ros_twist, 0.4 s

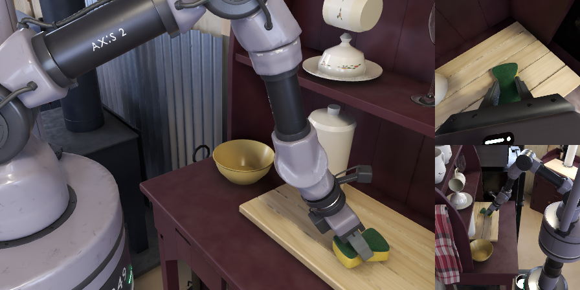R 583 192 43, 54 18 -82, 33 -94 1, 40. Camera 368 -424 605, -9 87 -49, 99 11 0

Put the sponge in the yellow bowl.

twist: {linear: {x: -0.041, y: -0.064, z: 0.001}, angular: {x: -0.01, y: 0.00, z: -0.10}}
gripper: {position: 0.037}
